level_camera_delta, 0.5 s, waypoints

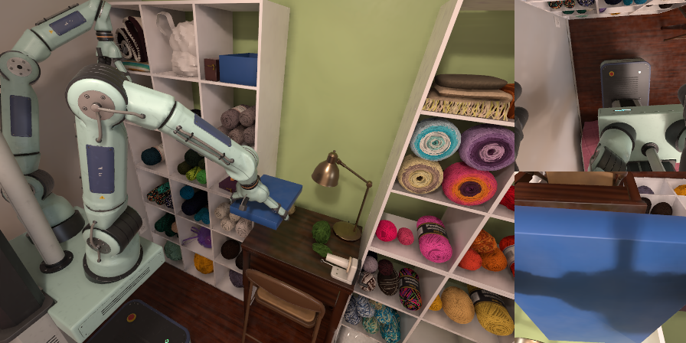R 29 561 709, 22 89 40, -88 1 47, 152, tips 0 -106 167, 15 107 165, -15 104 169. L -615 214 1106, 0 100 0, 90 0 -44, 152, tips 0 92 177, 15 -91 178, -15 -91 178. Camera 922, 2 49 87, 100 -4 0

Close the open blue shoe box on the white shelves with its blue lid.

R440393511501499500500t500515507i500492504m500485507 L500500500500500500500
